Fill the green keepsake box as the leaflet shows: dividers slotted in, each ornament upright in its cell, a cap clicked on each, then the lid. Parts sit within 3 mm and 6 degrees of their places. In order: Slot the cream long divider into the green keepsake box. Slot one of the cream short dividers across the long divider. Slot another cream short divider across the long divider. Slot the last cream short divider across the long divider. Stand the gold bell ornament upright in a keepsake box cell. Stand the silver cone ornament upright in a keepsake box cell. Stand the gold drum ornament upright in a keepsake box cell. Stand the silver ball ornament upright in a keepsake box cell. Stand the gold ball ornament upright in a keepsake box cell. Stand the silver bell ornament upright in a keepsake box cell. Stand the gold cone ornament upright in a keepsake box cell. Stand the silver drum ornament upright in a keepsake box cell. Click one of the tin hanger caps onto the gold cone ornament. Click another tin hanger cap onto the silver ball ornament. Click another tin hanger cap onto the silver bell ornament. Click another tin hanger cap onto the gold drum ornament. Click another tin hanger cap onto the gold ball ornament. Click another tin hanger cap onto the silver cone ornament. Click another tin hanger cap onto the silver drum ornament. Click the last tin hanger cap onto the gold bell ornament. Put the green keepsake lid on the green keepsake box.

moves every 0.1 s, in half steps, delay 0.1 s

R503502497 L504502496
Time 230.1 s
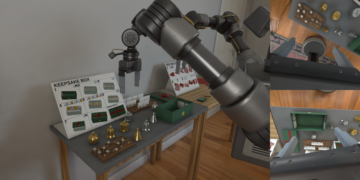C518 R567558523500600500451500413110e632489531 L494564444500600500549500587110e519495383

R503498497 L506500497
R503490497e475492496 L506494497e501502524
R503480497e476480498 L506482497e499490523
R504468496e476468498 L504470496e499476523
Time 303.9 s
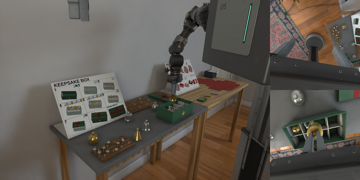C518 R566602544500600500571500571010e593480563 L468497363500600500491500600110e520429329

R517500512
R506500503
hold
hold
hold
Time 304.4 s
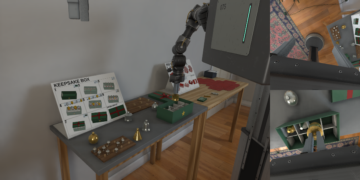C518 R569602547500600500571500571010e596478562 L467497363500600500491500600110e520429329

hold
hold
R499498496
hold
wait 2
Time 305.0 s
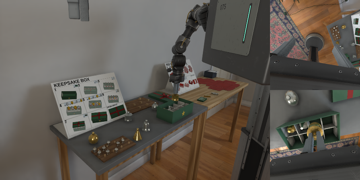C518 R569602547500600500571500571010e596478562 L467497363500600500491500600110e520429329

R501514499
R500532500
R500552500
R500564500
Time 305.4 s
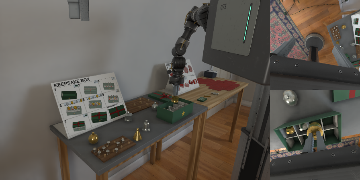C518 R568607547500600500571500571010e593480563 L468497363500600500491500600110e520429329

R500572500
R501570499
R500554497
R503536497
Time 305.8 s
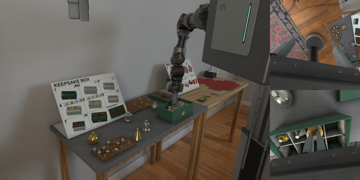C518 R568621547500600499571500571010e580489563 L467497363500600500491500600110e520429329

R503516497
R503504497501500501515
R500502497501500501511
hold
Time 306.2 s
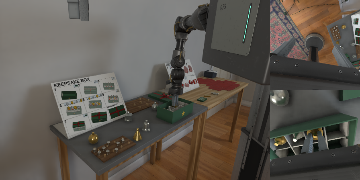C518 R569624547500600500571500571023e574493563 L467497363500600500491500600110e520429329

hold
hold
R501498499
hold
hold
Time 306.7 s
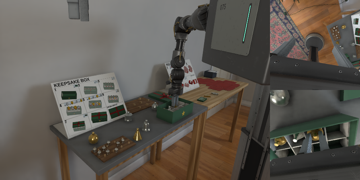C518 R568625547500600500571500571021e574494563 L467497363500600500491500600110e520429329

R501486499
R501468499
R499438499500502500500e548450504 Le498500504
R494416500
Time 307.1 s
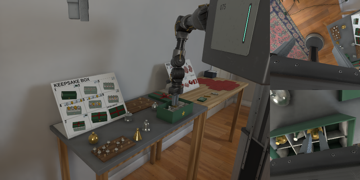C518 R568622547500600500571500571021e577491563 L467497363500600500491500600110e520429329

R471412508
R439426514500498500507
R410466521 L500500497
R393504527
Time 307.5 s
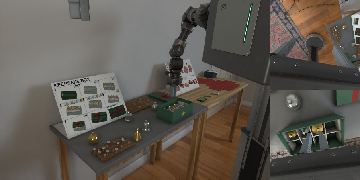C518 R563606548499600500571500571021e587480563 L468497363499600500491500600110e520429329

R392526528
R404528524
R432520518500502500500
R457510510
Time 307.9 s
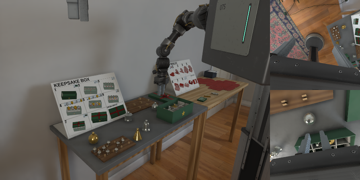C518 R542609554500600500571500571028e577487563 L467497363500600500491500600110e520429329

R480502502
hold
hold
hold
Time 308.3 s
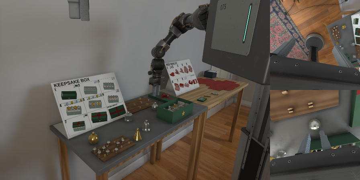C518 R536610556500600500571500570028e573490563 L468497363500600500491500600110e520429329

hold
hold
hold
R503498500
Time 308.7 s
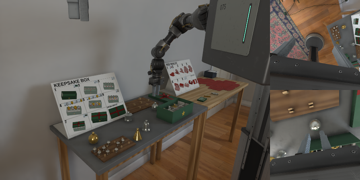C518 R536610555500600500571500570028e572490563 L467497363500600500491500600110e520429329

R503498500
hold
hold
R501514499
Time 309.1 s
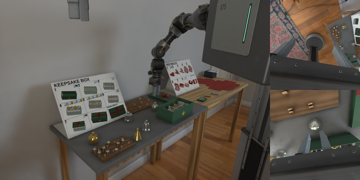C518 R536610556500600500571500570028e573490563 L467497363500600500491500600110e520429329

R500530497
R500554497
R500566497
R500560497
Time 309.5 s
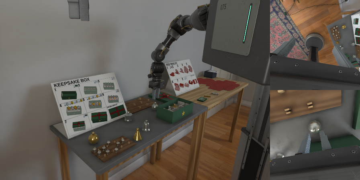C518 R536618556500600500571500570028e569493562 L467497363500600500491500600110e520429329

R501538499
R501518499
hold
hold
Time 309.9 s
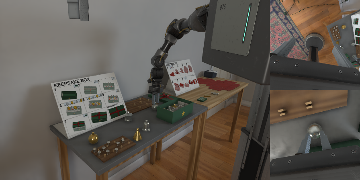C518 R536625556500600500571500570028e564499561 L467497363500600500491500600110e520429329

R501498499500500500471
hold
hold
hold
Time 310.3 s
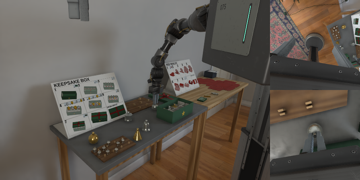C518 R536625556500600500571500570011e564499561 L467497363500600500491500600110e520429329

hold
R500500497
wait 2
R501486499
R501470499
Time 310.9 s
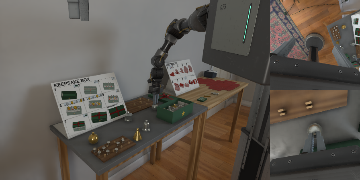C518 R536625556500600500571500570011e564499561 L467497363500600500491500600110e520429329

R506440500
R513416499
R530400499
R551402499e586436510
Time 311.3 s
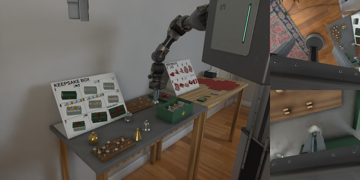C518 R537615556500600500571500570011e571492563 L467497363500600500491500600110e520429329

R579422502
R600448502500500500500
R613480503
R616500503
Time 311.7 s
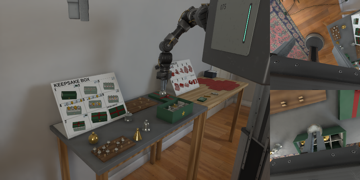C518 R551599556500600500571500570011e588479563 L467497363500600500491500600110e520429329

R612514505e547476491
R597518504e540486493
R572516504
R548508501
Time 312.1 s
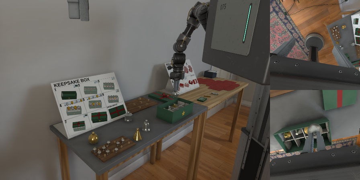C518 R573601557500600500571500570011e598473561 L467497363500600500491500600110e520429329

R524502499
hold
hold
hold
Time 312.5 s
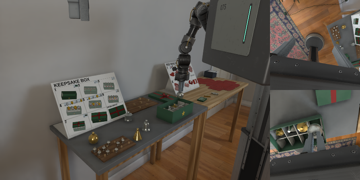C518 R579602558500600500571500570011e600473561 L467497363500600500491500600110e520429329

hold
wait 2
R499500496
hold
hold
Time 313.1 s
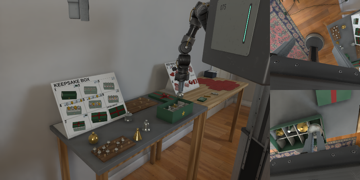C518 R579602557500600500571500570011e600473561 L467497363500600500491500600110e520429329

R500498500
hold
R501498499
R501506499
